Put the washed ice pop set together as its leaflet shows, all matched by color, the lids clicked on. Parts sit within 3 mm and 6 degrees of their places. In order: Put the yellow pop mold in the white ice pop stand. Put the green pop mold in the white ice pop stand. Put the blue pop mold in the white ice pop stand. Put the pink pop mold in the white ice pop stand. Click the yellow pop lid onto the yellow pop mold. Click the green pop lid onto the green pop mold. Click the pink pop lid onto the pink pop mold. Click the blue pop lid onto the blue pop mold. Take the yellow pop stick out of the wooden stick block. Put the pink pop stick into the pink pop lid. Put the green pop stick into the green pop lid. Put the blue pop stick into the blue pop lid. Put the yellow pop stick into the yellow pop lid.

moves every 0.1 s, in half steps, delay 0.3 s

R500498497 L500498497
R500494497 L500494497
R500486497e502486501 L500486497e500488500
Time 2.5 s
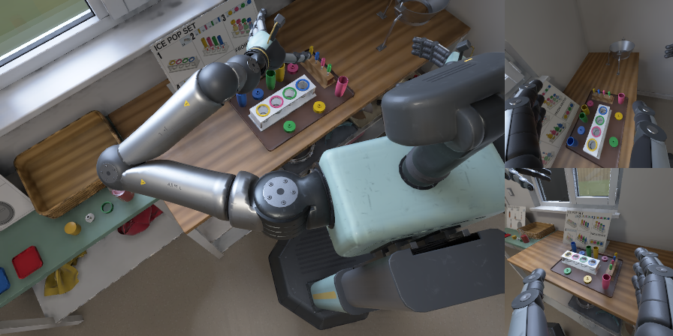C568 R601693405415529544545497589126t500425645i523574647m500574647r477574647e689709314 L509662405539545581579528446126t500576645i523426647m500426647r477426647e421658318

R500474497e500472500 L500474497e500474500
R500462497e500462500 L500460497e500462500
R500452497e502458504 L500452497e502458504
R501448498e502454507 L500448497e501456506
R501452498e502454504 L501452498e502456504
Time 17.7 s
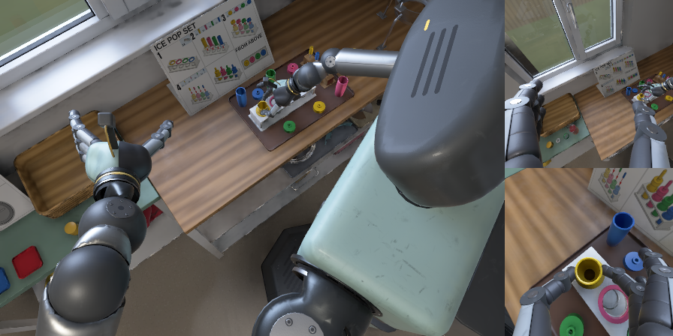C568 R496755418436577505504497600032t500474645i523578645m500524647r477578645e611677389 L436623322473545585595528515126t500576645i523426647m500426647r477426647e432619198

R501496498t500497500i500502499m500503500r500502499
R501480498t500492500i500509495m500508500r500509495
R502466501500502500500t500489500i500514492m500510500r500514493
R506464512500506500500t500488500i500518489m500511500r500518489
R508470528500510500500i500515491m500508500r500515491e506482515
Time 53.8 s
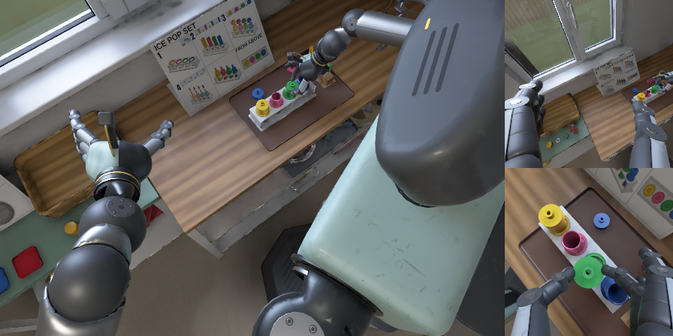C568 R521747434452588502504500600037t500471644i523578645m500526646r477578645e618665395 L436623322473545585595528515126t500576645i523426647m500426647r477426647e432619198

R501516496
R500516497
R501518498
R503522497
R504520495
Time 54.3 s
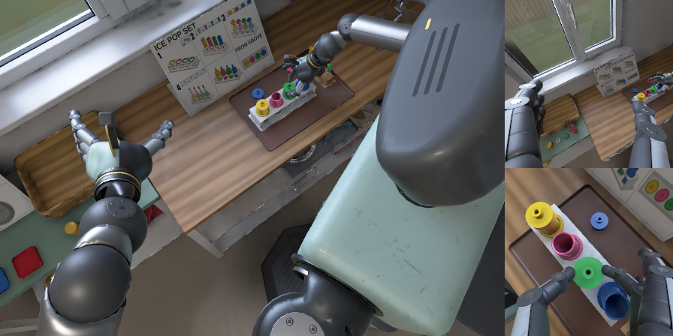C568 R520752435452587503504499600037t500471644i523578645m500526646r477578645e616668394 L436623322473545585595528515126t500576645i523426647m500426647r477426647e432619198

hold
R504520498
hold
hold
R504508495t500526490m500461482
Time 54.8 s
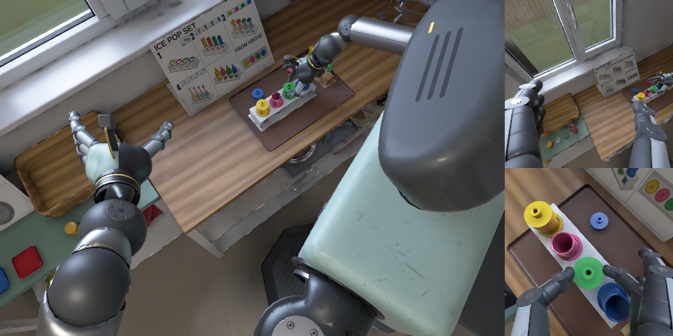C568 R520752436451587503504499600037t500471644i523578645m500526646r477578645e615668394 L436623321473545585595528515126t500576645i523426647m500426647r477426647e432619198

R504498495t500509498m500485497
Rt500499500m500499500
R501500498m500501500
R503500497t500499500
hold
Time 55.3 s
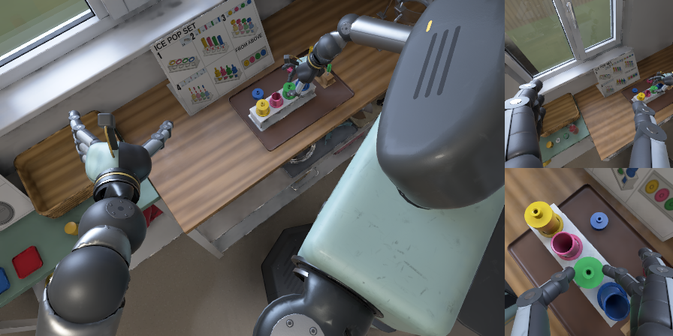C568 R520752436452588503505499600039t500470644i523578645m500527646r477578645e616668394 L436623322473545585595528515126t500576645i523426647m500426647r477426647e432619198

Rt500497500m500501500
R501496498t500493500i500508496m500507500r500508496
R501480498t500488500i500514492m500512500r500514492
R502460501501500498500t500487500i500517489m500514500r500514492e505478517
R502448510499502494500i500516489r500513491
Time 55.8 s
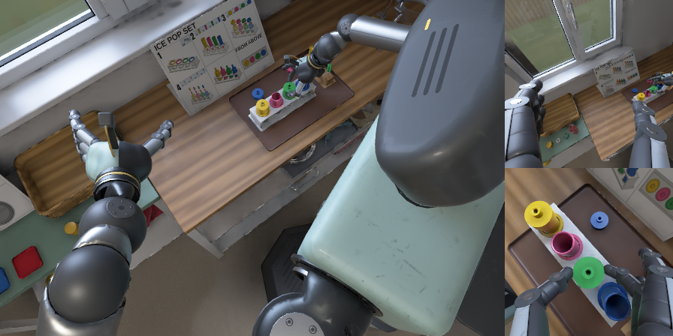C568 R520752435452588503504499600045t500467644i523579645m500530646r477579644e616668394 L436623322473545585595528515126t500576645i523426647m500426647r477426647e432619198

R504448524499506489500t500495500i500511492r500510493
R505470548497506485500i500507495m500502500r500508494
R507502568497508482500i500505496
R508524582498508480500r500504497
R511532591498510480500r500503497
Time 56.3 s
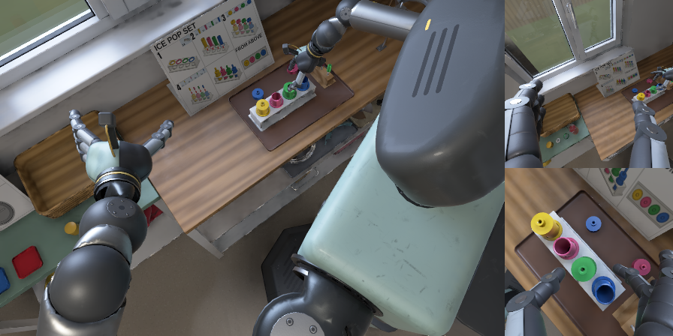C568 R521741441459591504508500600070t500455644i523599632m500543646r477598633e613662400 L436623322473545585595528515126t500576645i523426647m500426647r477426647e432619198

R512534593498510480500r500503498
R510534588498508480500
R509538572500508482500
R505546553501508483500
R506546533501506486500
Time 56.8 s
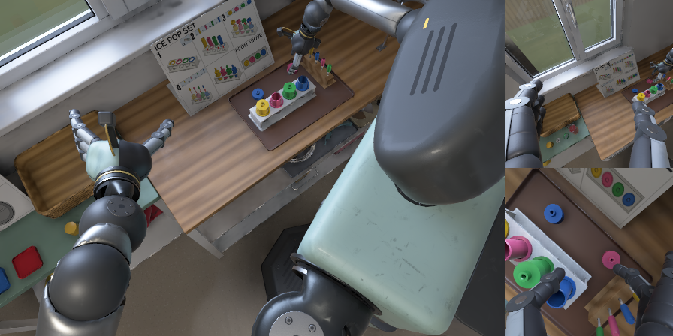C568 R524750466476597503517501599071t500455644i523602629m500543646r477603629e589663409 L436623322473545585595528515126t500576645i523426647m500426647r477426647e432619198

R503540515500504490500
R502530504502502494500
R501512498
hold
hold
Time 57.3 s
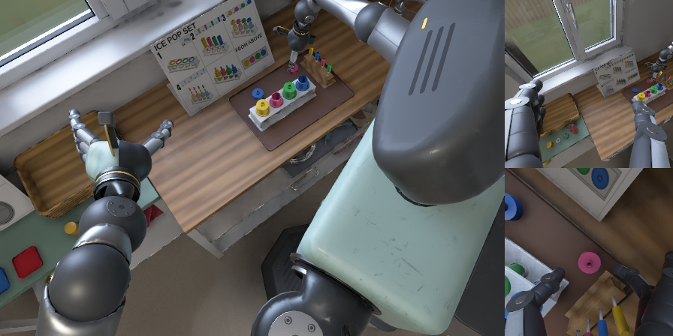C568 R525761474486599503521500598071t500455644i523602629m500543646r477603629e567661411 L436623322473545585595528515126t500576645i523426647m500426647r477426647e432619198

hold
R505510497t500504500m500496500
R507524495t500505500m500495500
R504534498t500505500m500495500
R503536500t500505500m500495500e435490494
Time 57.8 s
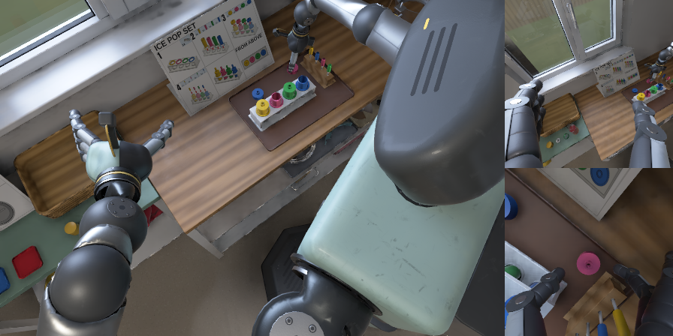C568 R526763474486599504521499598070t500455644i523602629m500543646r477603629e567661411 L436623322473545585595528515126t500576645i523426647m500426647r477426647e432619198

R501532496t500505500m500495500e468502492
R505526491t500505500m500495500e494512492
R504510495t500505500m500495500e499508494
R505500497t500505500m500495500
Rt500504500m500495500
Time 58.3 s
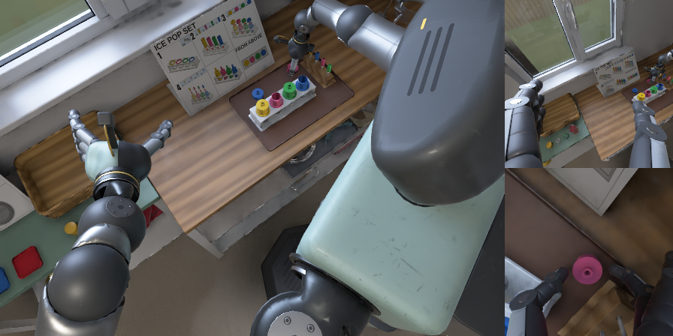C568 R526772474486599503521500598056t500462645i523602629m500536646r477603629e557661409 L436623322473545585595528515126t500576645i523426647m500426647r477426647e432619198

Rt500504500m500495500
Rt500504500m500495500
R501492498t500504500m500495500
R500474500t500501500m500499500e523508501
R501454496500498500500t500512497i500498502m500481494r500498501e551516500
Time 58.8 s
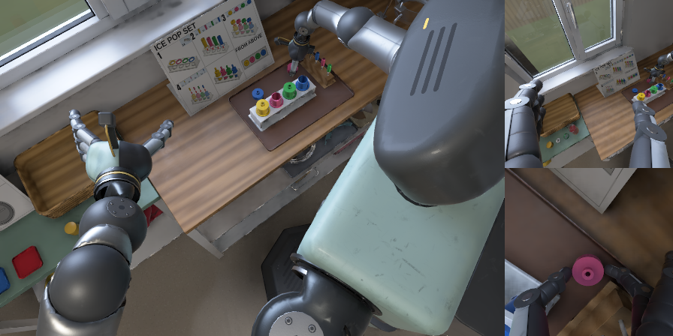C568 R526773474486599504521499598044t500467645i523602629m500529646r477603629e557661409 L436623322473545585595528515126t500576645i523426647m500426647r477426647e432619198

R501438483500494500500t500524492i500494505m500463484r500496504e574518501
R500428474499490502500t500534486m500452473r500494505e572510500
R499426466499488502500i500494505m500455475r500494505
R495426447499484502500t500535485i500494505m500454474r500494505
R489434424500482500500i500493505r500494505
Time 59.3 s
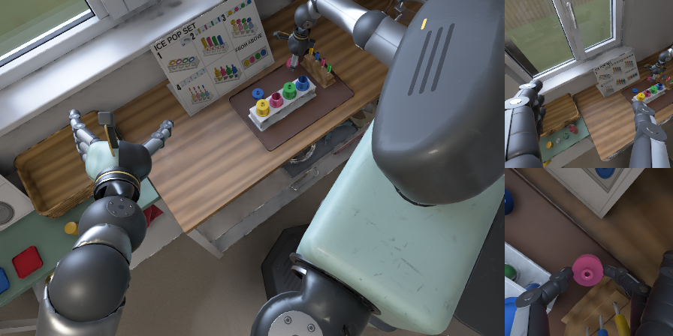C568 R526761472486599504517499598038t500469644i523598633m500525645r477599632e573665409 L436623322473545585595528515126t500576645i523426647m500426647r477426647e432619198

R487446409500482500500r500493505e559498494
R485458398497482500500i500495503e556480504
R486464391497482500500i500494503e551468510
R485466392497482500500i500494504r500497502e541462513
R485468392497482500500i500493504r500496502e530456517
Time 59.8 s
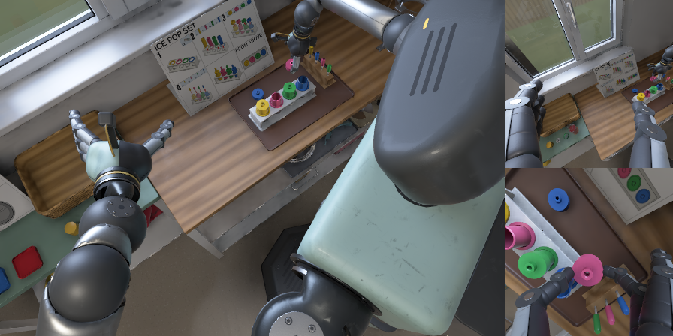C568 R523745452486599502501498600038t500470644i523590639m500525645r477590639e591665407 L436623322473545585595528515126t500576645i523426647m500426647r477426647e432619198

R484472399497482503500e516458518
R486488413497482503500e506468515
R489508437497486500500r500497502e496490507
R493526464499488502500i500498501r500496502
R498534483499492502500
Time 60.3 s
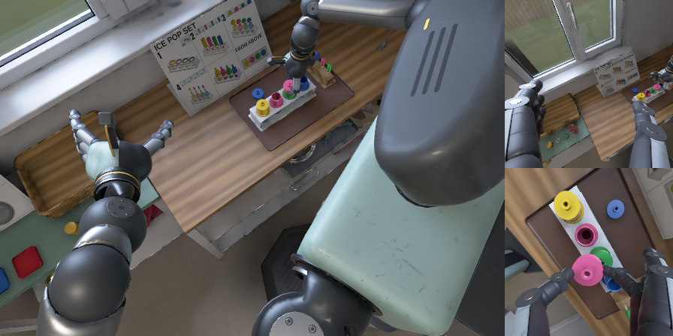C568 R519739424486599499484498599038t500470644i523582644m500525645r477585642e599655411 L436623322473545585595528515126t500576645i523426647m500426647r477426647e432619198

R501522496
R501506498500498500500
Rm500454475r500498501
hold
R499498502
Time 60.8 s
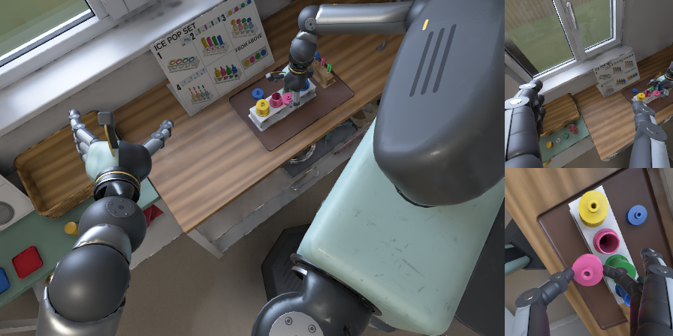C568 R518745420486599498478499598038t500470644i523580644m500525645r477581644e599657410 L436623322473545585595528515126t500576645i523426647m500426647r477426647e432619198

R487500510
R474502520
R460504530
R456508531
R469516522
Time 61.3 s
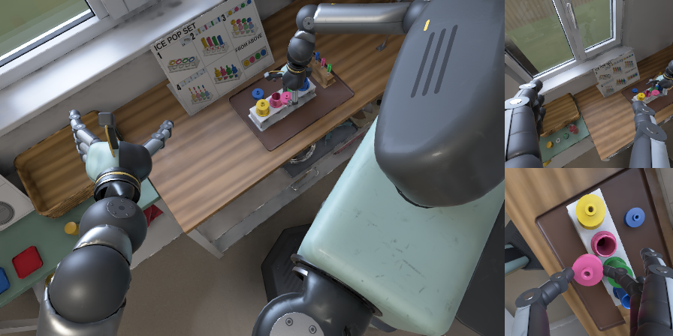C568 R515745422486599498478499598038t500470644i523580645m500525645r477579645e595658410 L436623322473545585595528515126t500576645i523426647m500426647r477426647e432619198

R486522511
R496520502
R501516498
R504522498
R501526498
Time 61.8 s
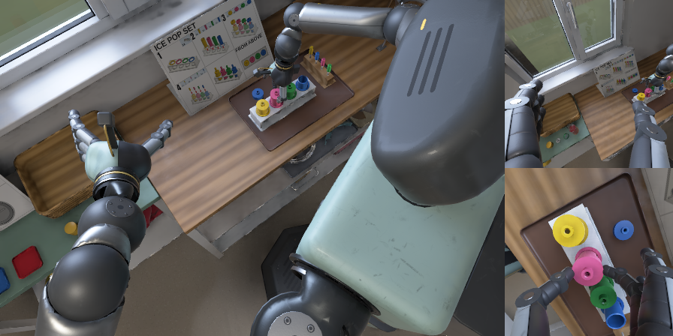C568 R508749427486599497478500598038t500470644i523580645m500526646r477579645e587662410 L436623322473545585595528515126t500576645i523426647m500426647r477426647e432619198

R501530498t500532487m500452473
R500520500
hold
hold
hold
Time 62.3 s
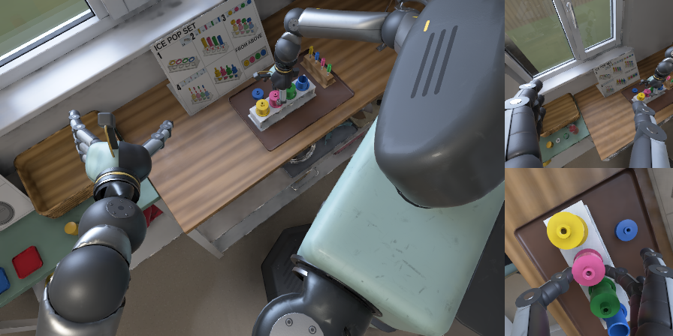C568 R508753427486599498478499598037t500472643i523580645m500526645r477579645e586664409 L436623322473545585595528515126t500576645i523426647m500426647r477426647e432619198

hold
R500514497
R500516497
R501516498
hold
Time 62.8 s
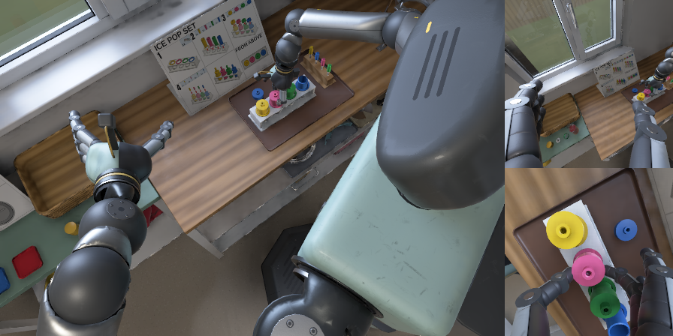C568 R508753427486599498478499598037t500472643i523580645m500526645r477579645e586664409 L436623322473545585595528515126t500576645i523426647m500426647r477426647e432619198

R500516497
hold
R500514497t500525491m500462483
R500506497t500509498m500486497
R500498497t500499500m500500501
R501498498
R501498498t500499500m500499500
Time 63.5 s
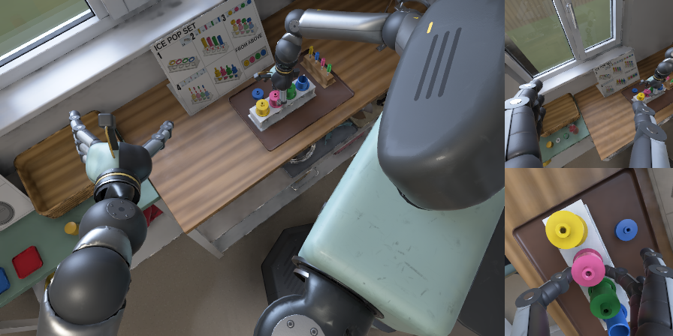C568 R508753427486599498478499598037t500471643i523580645m500526646r477579645e586664409 L436623322473545585595528515126t500576645i523426647m500426647r477426647e432619198

Rm500500499
Rt500498500m500502499
Rt500493501i500507496m500508500r500508496
R501494498t500487501i500513492m500513500r500514492
R501478498500502500500t500485501i500514492m500514500r500514492
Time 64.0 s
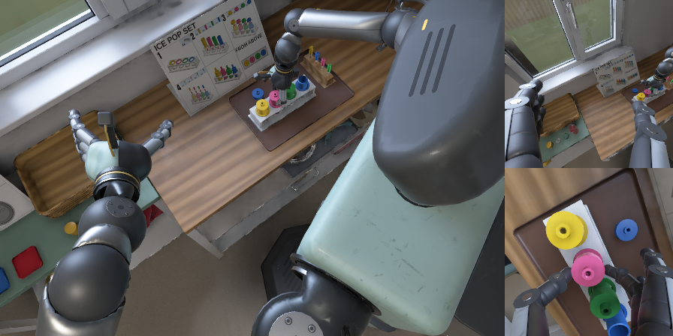C568 R508753427486599498478499598042t500469643i523580645m500529646r477579645e586664409 L436623322473545585595528515126t500576645i523426647m500426647r477426647e432619198

R500462500502504501500t500490501i500513491r500511492
R497454503500512503500t500495500i500511491m500505500r500509493
R495458506502522504500t500499500i500508493r500505496
R487476513502530504500i500506495
R482496516501532506500r500504496
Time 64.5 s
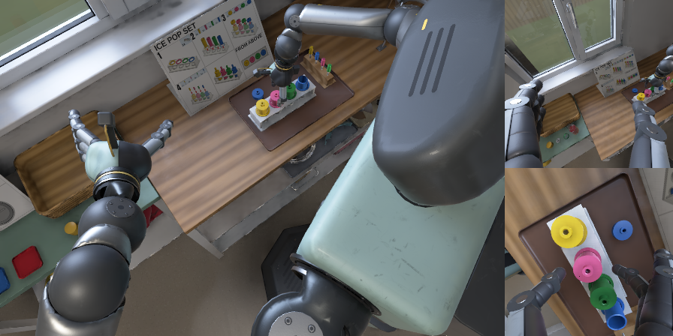C568 R508747427485599499482499598070t500455645i523596634m500543646r477594636e588662410 L436623322473545585595528515126t500576645i523426647m500426647r477426647e432619198

R478504521502534507500r500504496
R478506524502536507500r500504496
R478506521502534507500r500504497
R478506521504534508500
R478506521505534507500
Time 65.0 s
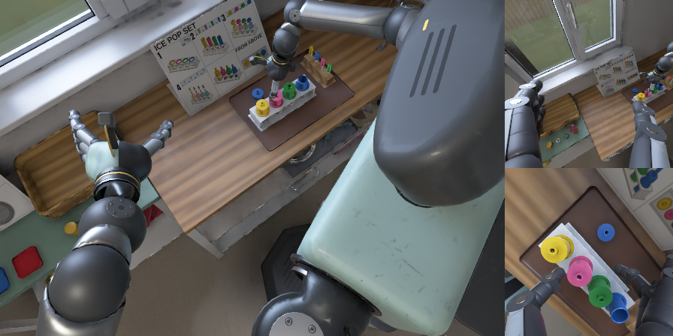C568 R503745433480598505513497599071t500455645i523603629m500544646r477597634e587663409 L436623322473545585595528515126t500576645i523426647m500426647r477426647e432619198

R478504521503534505500r500503497
R478504521502534507500e479524485
R477506522504534508500r500502498e477542471
R479512519502534507500e476550463
R480520518502534507500e475548461
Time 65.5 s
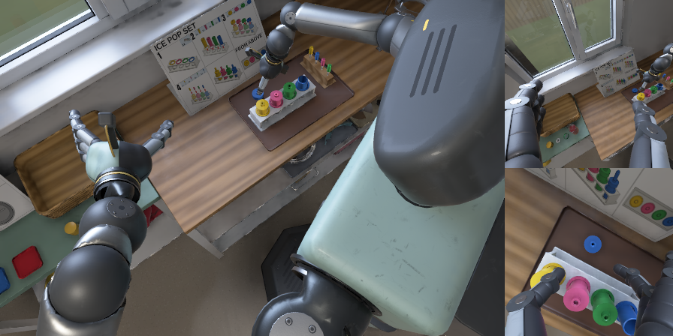C568 R496746439477596514544497590071t500455645i523603629m500544646r477601630e583667407 L436623322473545585595528515126t500576645i523426647m500426647r477426647e432619198

R486540514503532505500e480546458
R491558508503530505500e484548453
R496556502505522504500e489540457
R500544500503514503500e492528468
R501520498e495514483
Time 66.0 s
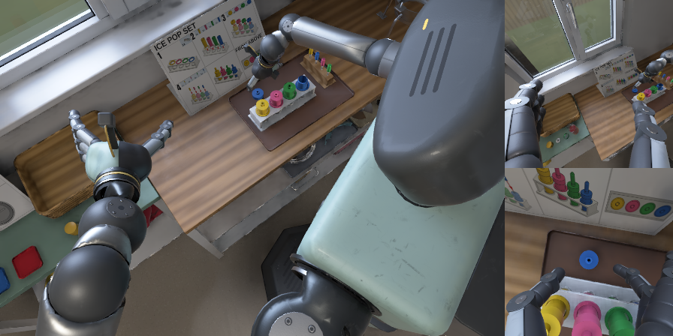C568 R491755444477595522569499572071t500455645i523603629m500544646r477602629e577680396 L436623322473545585595528515126t500576645i523426647m500426647r477426647e432619198

R503506497
R501498498
hold
R500500500t500502500m500498500
R500512500t500505500m500495500e491508492
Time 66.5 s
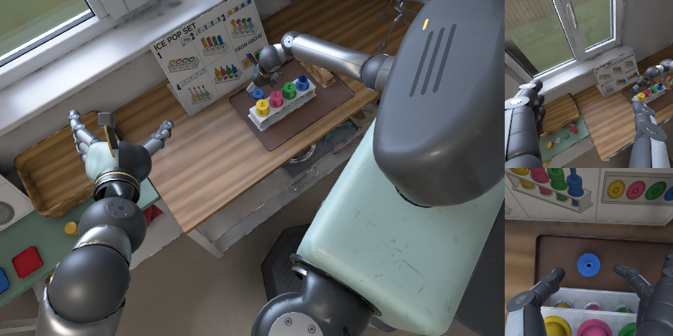C568 R491762444478594525574499568071t500455645i523603629m500544646r477602629e577684391 L436623322473545585595528515126t500576645i523426647m500426647r477426647e432619198

R497524500e487514481
R498536499t500505500m500495500e484516479
R498540499t500505500m500495500e485514480
R503534500t500505500m500495500
R503524497t500505500m500495500
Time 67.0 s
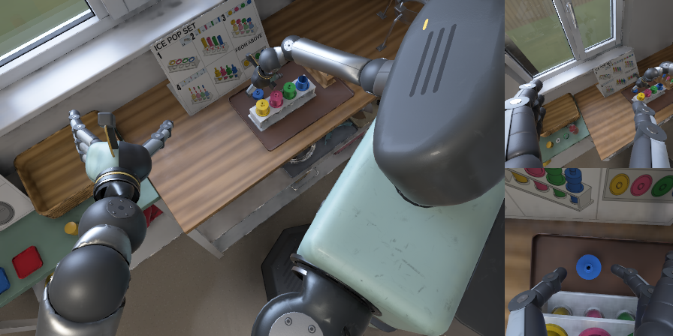C568 R490767445478594525573499568063t500459645i523603629m500539646r477602629e575687388 L436623322473545585595528515126t500576645i523426647m500426647r477426647e432619198

Rt500505500m500495500
R501500498t500505500m500496500
Rt500505500m500496500
Rt500505500m500496500
Rt500505500m500496500
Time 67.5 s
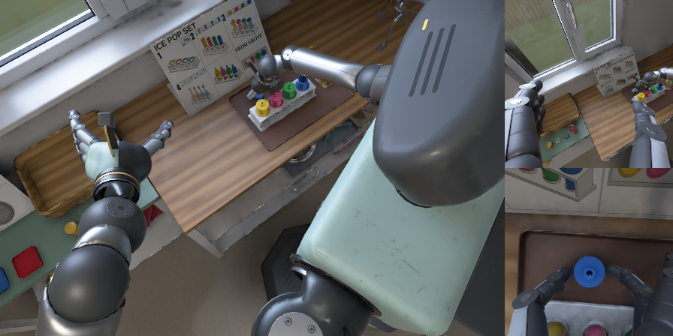C568 R490772444478594525574499568050t500465645i523603629m500533646r477602629e573688387 L436623322473545585595528515126t500576645i523426647m500426647r477426647e432619198

R501496498t500505500m500496500
R503478500t500505499m500492499
R503454500500498500500t500518495i500495504m500472491r500496504e505504494
R503424500500492500500t500529488i500494505m500456479r500494505e506508489
R507404498500486500500t500533485i500494505m500453474e504506493
